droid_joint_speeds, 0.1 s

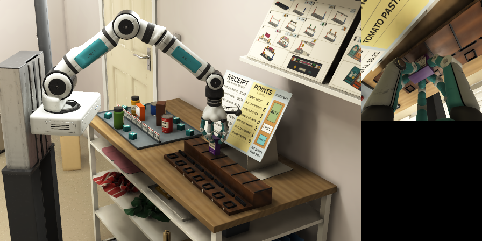R joints -7 44 85 -1 50 154, 675 76 141, 2 -1 -100, -84 -55 -1, 21, tips 0 -19 145, 30 -9 147, 10 15 145, -10 15 144, -31 -9 147. Torso joints 779. Base. Camera 746 -1948 1003, -10 93 -36, 99 10 0

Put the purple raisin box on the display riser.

[0.01, 0.04, -0.01, 0.00, -0.03, -0.01, 0.96, 0.000, 0.000, 0.000, 0.000, 0.000, 0.000, 0.000, 0.000, 0.000, 0.000, 0.000, 0.000, 0.000, 0.000, 0.000, 0.000, 0.000, 0.000, 0.00]
